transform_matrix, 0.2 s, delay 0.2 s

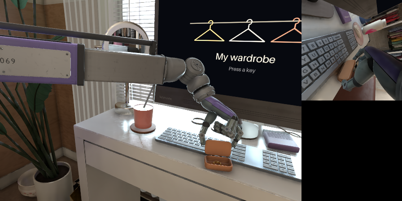R -22 -717 54, -35 25 -90, -51 -86 -3, 41, tips 14 3 122, 15 84 113, 7 33 78, -8 29 70, -16 30 61. Camera -445 -394 335, 92 -25 -30, -26 -97 2
matrix: 0.783 -0.514 -0.350 -0.022 -0.453 -0.857 0.247 -0.717 -0.427 -0.035 -0.904 0.054; gripper: 0.041; thumb: 0.014 0.003 0.122; index: 0.015 0.084 0.113; middle: 0.007 0.033 0.078; ring: -0.008 0.029 0.070; little: -0.016 0.030 0.061

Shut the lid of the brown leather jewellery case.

matrix: 0.824 -0.510 -0.245 -0.031 -0.477 -0.859 0.184 -0.712 -0.304 -0.035 -0.952 0.055; gripper: 0.026; thumb: 0.016 0.017 0.122; index: 0.016 0.074 0.112; middle: 0.007 0.032 0.072; ring: -0.008 0.028 0.065; little: -0.016 0.031 0.058
